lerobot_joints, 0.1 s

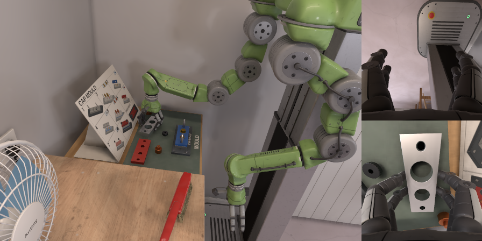R joints -1 3 25 76 134 129 149, 504 -194 820, 0 0 -100, 97 -25 0, 49, tips 18 -32 146, 18 33 146, -18 33 146, -18 -32 146. L joints -8 -68 41 91 155 88 -108, 99 190 695, -17 0 -99, 0 -100 0, 126, tips 18 74 147, 18 -74 147, -18 -74 147, -18 74 147. Torso joints 753. Base. Camera 368 857 1520, -1 -85 -53, -99 -5 10
{"right_j1.pos": -0.6, "right_j2.pos": 2.6, "right_j3.pos": 24.8, "right_j4.pos": 75.5, "right_j5.pos": 133.5, "right_j6.pos": 129.1, "right_j7.pos": 148.6, "right_grip.pos": 39, "right_thumb_x.pos": 18.4, "right_thumb_y.pos": -32.2, "right_thumb_z.pos": 146.2, "right_index_x.pos": 18.4, "right_index_y.pos": 32.8, "right_index_z.pos": 146.4, "right_middle_x.pos": -18.4, "right_middle_y.pos": 32.6, "right_middle_z.pos": 146.5, "right_ring_x.pos": -18.4, "right_ring_y.pos": -32.4, "right_ring_z.pos": 146.4, "left_j1.pos": -8.0, "left_j2.pos": -67.6, "left_j3.pos": 41.1, "left_j4.pos": 90.7, "left_j5.pos": 155.5, "left_j6.pos": 88.1, "left_j7.pos": -108.3, "left_grip.pos": 100, "left_thumb_x.pos": 18.4, "left_thumb_y.pos": 74.0, "left_thumb_z.pos": 146.6, "left_index_x.pos": 18.4, "left_index_y.pos": -74.1, "left_index_z.pos": 146.5, "left_middle_x.pos": -18.4, "left_middle_y.pos": -74.1, "left_middle_z.pos": 146.5, "left_ring_x.pos": -18.4, "left_ring_y.pos": 74.1, "left_ring_z.pos": 146.5, "t1.pos": 752.8, "forward.pos": 0.0, "left.pos": 0.0, "turn_left.pos": 0.0}

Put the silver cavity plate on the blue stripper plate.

{"right_j1.pos": -1.2, "right_j2.pos": -0.6, "right_j3.pos": 28.9, "right_j4.pos": 77.0, "right_j5.pos": 130.9, "right_j6.pos": 133.1, "right_j7.pos": 136.1, "right_grip.pos": 27, "right_thumb_x.pos": 18.4, "right_thumb_y.pos": 0.5, "right_thumb_z.pos": 133.2, "right_index_x.pos": 18.4, "right_index_y.pos": -15.3, "right_index_z.pos": 123.5, "right_middle_x.pos": -18.4, "right_middle_y.pos": -15.4, "right_middle_z.pos": 123.5, "right_ring_x.pos": -18.4, "right_ring_y.pos": 15.0, "right_ring_z.pos": 123.7, "left_j1.pos": -7.9, "left_j2.pos": -67.6, "left_j3.pos": 41.1, "left_j4.pos": 90.7, "left_j5.pos": 155.5, "left_j6.pos": 88.0, "left_j7.pos": -108.4, "left_grip.pos": 100, "left_thumb_x.pos": 18.4, "left_thumb_y.pos": 74.0, "left_thumb_z.pos": 146.6, "left_index_x.pos": 18.4, "left_index_y.pos": -74.1, "left_index_z.pos": 146.5, "left_middle_x.pos": -18.4, "left_middle_y.pos": -74.1, "left_middle_z.pos": 146.5, "left_ring_x.pos": -18.4, "left_ring_y.pos": 74.1, "left_ring_z.pos": 146.5, "t1.pos": 753.0, "forward.pos": 0.1, "left.pos": 0.0, "turn_left.pos": 0.0}
